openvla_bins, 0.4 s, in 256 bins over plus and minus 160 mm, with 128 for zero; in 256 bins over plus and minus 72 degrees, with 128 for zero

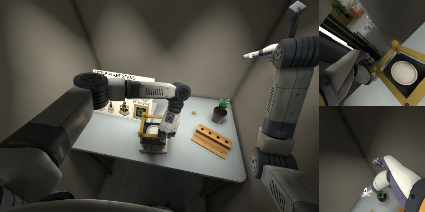R 386 -199 509, -20 -22 96, 97 -18 16, 96, tips 15 -12 123, 21 106 124, 4 106 125, -13 107 122, -28 104 102. L 25 134 629, -1 66 75, 42 -68 60, 30, tips 15 -24 124, 24 -69 126, 6 -69 126, -9 -41 62, -22 -40 55. Base. Camera 1569, 0 -66 -75

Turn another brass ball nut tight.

128 128 128 128 128 128 255 128 128 128 128 128 128 128 128 128 128 128 128 128 128 128 127 128 128 128 76 69 81 128 128 128 128 128 128 128 128 128 127 128 130 128 128 129 128 128 128
